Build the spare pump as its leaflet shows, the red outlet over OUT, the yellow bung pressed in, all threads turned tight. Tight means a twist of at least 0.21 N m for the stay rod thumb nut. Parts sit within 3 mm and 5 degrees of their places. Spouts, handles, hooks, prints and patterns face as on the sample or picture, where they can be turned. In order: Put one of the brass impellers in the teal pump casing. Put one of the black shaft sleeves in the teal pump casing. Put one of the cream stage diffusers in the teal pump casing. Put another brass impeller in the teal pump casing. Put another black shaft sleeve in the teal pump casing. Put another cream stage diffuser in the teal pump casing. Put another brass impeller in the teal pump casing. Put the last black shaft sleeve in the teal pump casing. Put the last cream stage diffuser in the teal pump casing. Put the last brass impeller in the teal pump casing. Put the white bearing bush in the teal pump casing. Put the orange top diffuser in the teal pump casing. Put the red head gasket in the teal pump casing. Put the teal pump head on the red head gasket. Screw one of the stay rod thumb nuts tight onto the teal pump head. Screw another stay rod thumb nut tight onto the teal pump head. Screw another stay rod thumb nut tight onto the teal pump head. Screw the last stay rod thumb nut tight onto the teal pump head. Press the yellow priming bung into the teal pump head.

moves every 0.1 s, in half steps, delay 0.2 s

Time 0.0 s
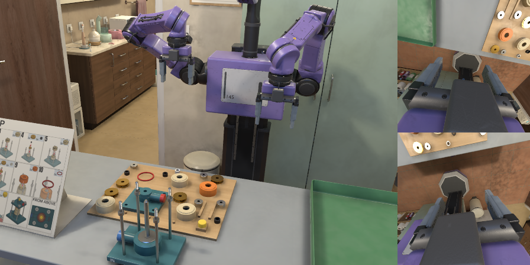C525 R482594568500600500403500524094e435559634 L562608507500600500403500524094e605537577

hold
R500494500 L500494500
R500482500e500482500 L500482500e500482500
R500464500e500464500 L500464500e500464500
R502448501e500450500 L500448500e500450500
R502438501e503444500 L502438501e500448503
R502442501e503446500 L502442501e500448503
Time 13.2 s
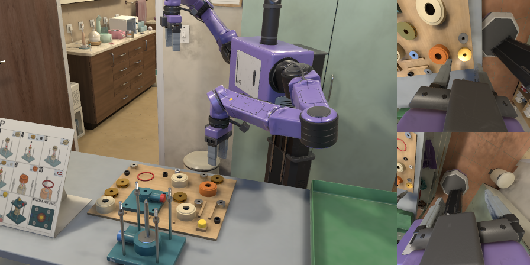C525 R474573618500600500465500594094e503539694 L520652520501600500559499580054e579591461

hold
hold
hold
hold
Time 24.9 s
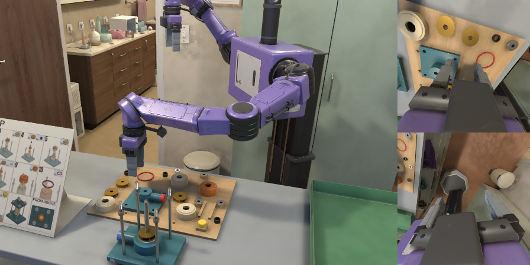C525 R475573619500600500466499594094e505539696 L452652506500600500519500598053e531595482

L498498506 B500500451
L499498504 B500500462
B500500481
L502500494
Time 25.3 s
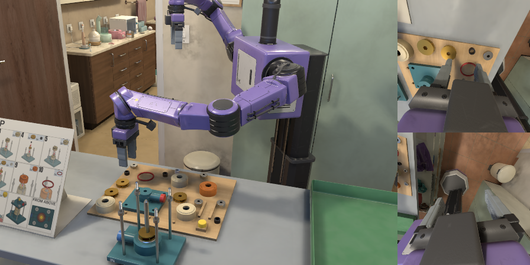C525 R479573634500600500479500598094e519539705 L441652525500600500532500595053e516595490

R500498490 L501502491
hold
R499500502
hold
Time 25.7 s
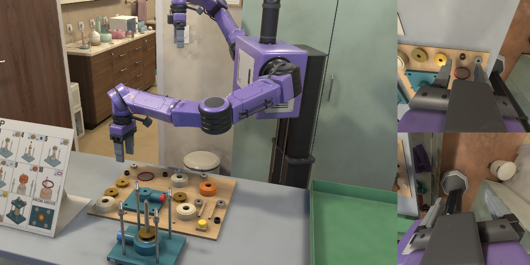C525 R479573634500600501481499598094e520538705 L440652527500600500534500594053e515595490

hold
hold
hold
L502514497500500500476
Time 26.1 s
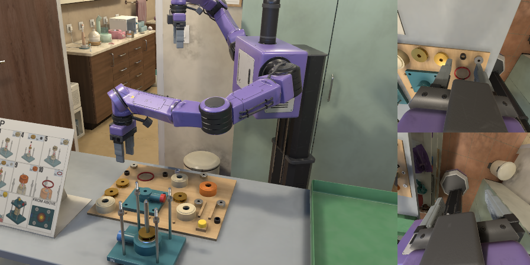C525 R479573635500600500481500598094e520539705 L440652527500600500534500594053e515595490

L505530496
L505542496
L502544497
L501544498
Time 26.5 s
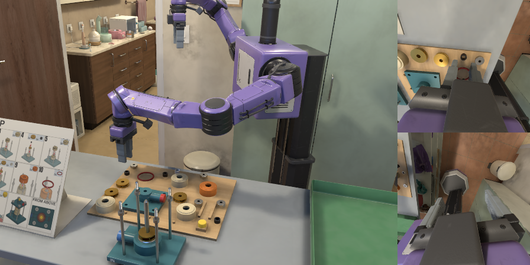C525 R479573635500600500481500598094e520539705 L440655527500600500534500594029e516596490

L500544500e503524507
L500540500
L502534501
L500520500
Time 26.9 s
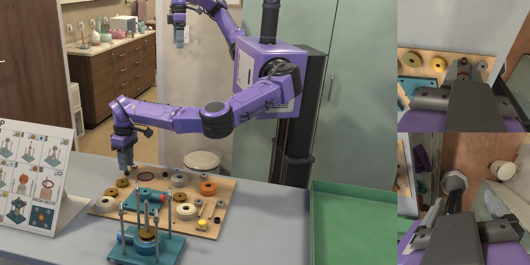C525 R479573635500600500481500598094e520539705 L440663526500600500534500594029e516600491

L500510500
hold
hold
hold
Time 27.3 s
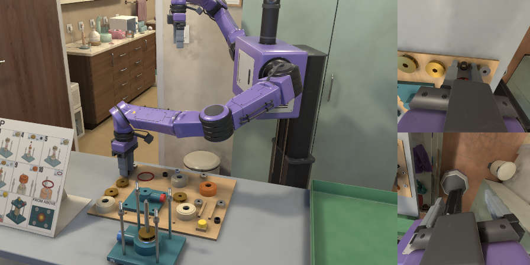C525 R479573635500600500481500598094e520539705 L440666527500600500534500594029e516601491

hold
hold
L501500498
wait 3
L502500501500500500483
hold
hold
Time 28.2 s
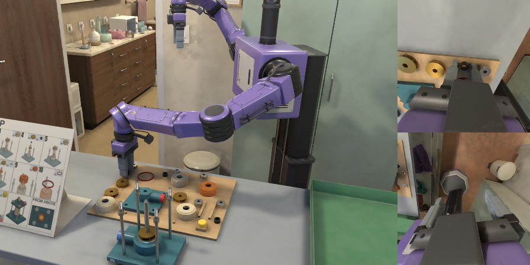C525 R479573635500600500481500598094e520539705 L441666526500600500534500594018e516601491

hold
L500482500500500500493
L500450500500500500504
L504416488e504466481
L509396470e512460469
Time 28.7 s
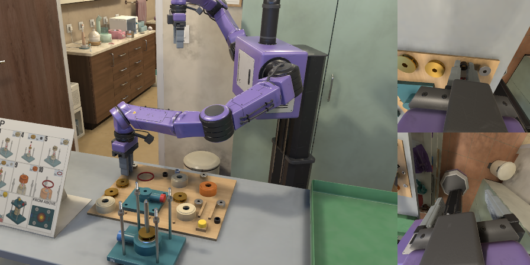C525 R479573635500600500481500598094e520539705 L441665526500600500534500594018e516600490

L520400441e528460454
L529416415e540462445
L536430395e550468440
L537438386e556470442
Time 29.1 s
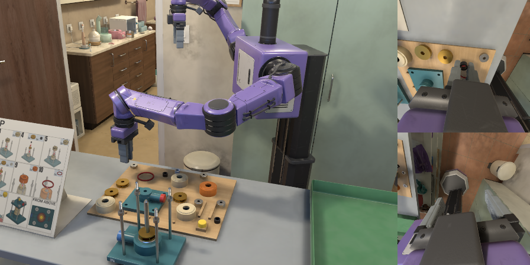C525 R479573635500600500481500598094e520539705 L443648520499600500534500594018e520593483

L538442385e557474448
L538442385e555474454
L540442383e558476458
L538442385e553476464
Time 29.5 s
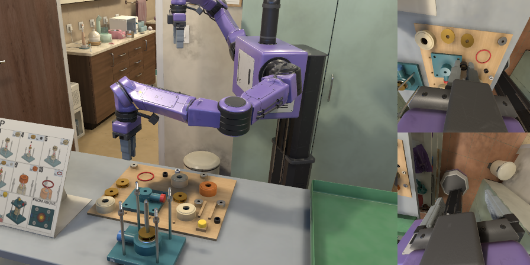C525 R479573635500600500481500598094e520538705 L449637500500600500534500594018e531588473

L538442385e549476469
L538442385e546476474
L538446385e542480479
L540450383e537484482
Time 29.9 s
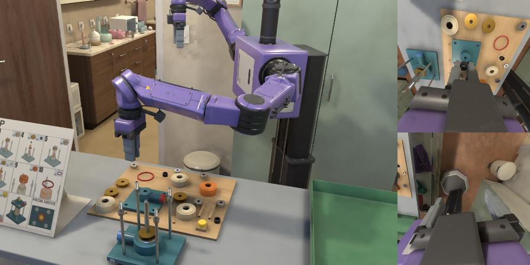C525 R479573635500600500481500598094e520539705 L456626480500600501534500594018e540584468

L539462380e532490486
L542478377
L543492376
L542500377
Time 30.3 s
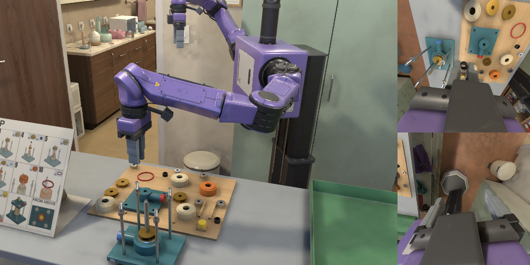C525 R479573635500600500481500598094e520539705 L464618459500600501534499594018e546581465

L535510392
L528522417
L519526447
L510518473
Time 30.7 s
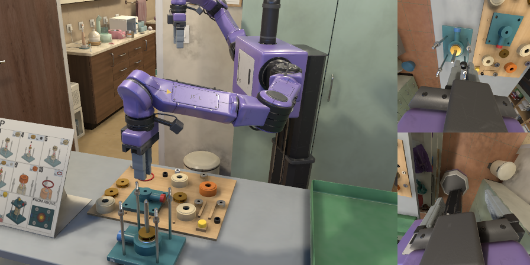C525 R479573635500600500481500598094e520539705 L471619438500600501534499594018e549581464

hold
hold
hold
hold
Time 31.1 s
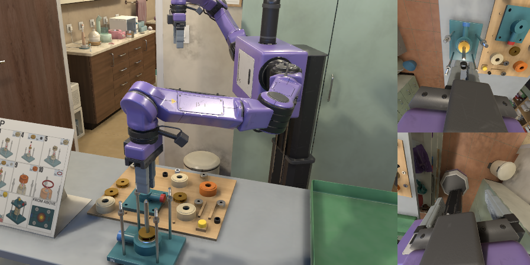C525 R479573635500600500481500598094e520539705 L473622433500600500534500594018e549581464

hold
L499500502
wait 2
L499514502e499512502
L499528502
L499536502
L498532499
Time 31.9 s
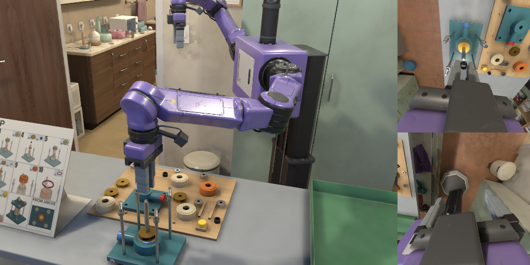C525 R479573635500600500481500598094e520539705 L472623434500600500534500594018e549583464

L500524500
L501522498
L502522501
L500526500
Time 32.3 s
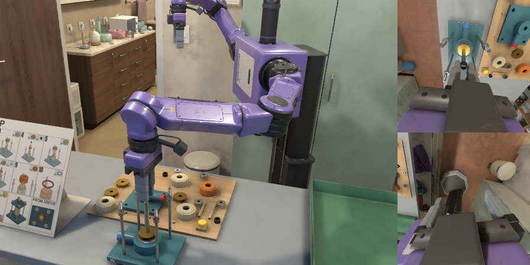C525 R479573635500600500481500598094e520539705 L472628434500600500534500594018e550584463

L500534500
L500544500
L500556500
L500562500
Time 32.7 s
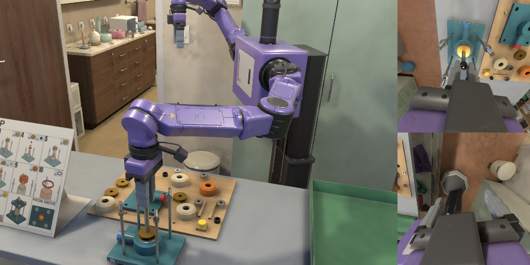C525 R479573635500600500481500598094e520539705 L472633433500600500534500594018e550585463

L500560500
L500552500
L500540500e500518503
L500530500
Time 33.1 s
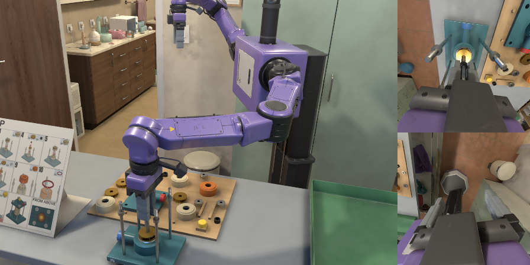C525 R479573635500600500481500598094e520539705 L472644433500600500534500594018e550588464

L499522502
L500516500
L500510500
hold
